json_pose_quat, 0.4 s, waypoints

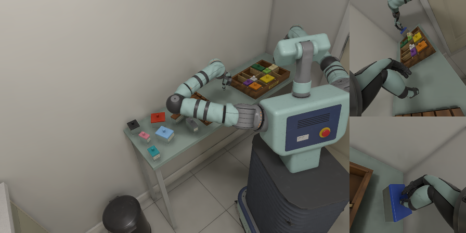R 741 -320 107, 0 1 -100, 99 -13 0, 7, tips 13 30 104, 20 49 105, 5 49 105. L 458 179 147, 1 0 -100, -70 72 -1, 36, tips 12 -15 104, 20 -64 105, 6 -64 106. Base. Camera -584 588 978, 73 -6 -68, -20 -97 -13
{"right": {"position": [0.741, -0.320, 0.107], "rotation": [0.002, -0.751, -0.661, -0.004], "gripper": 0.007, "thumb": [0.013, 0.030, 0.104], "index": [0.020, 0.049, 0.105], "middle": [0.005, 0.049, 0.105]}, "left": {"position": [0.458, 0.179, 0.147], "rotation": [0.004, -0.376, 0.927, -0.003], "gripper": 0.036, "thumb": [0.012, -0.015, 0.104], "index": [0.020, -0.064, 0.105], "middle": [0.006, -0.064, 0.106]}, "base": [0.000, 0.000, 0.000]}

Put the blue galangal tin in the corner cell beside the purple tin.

{"right": {"position": [0.715, -0.247, 0.159], "rotation": [-0.002, -0.769, -0.639, -0.006], "gripper": 0.000, "thumb": [0.015, 0.042, 0.100], "index": [0.018, 0.041, 0.102], "middle": [0.005, 0.043, 0.102]}, "left": {"position": [0.429, 0.257, 0.144], "rotation": [0.000, -0.375, 0.927, 0.000]}}
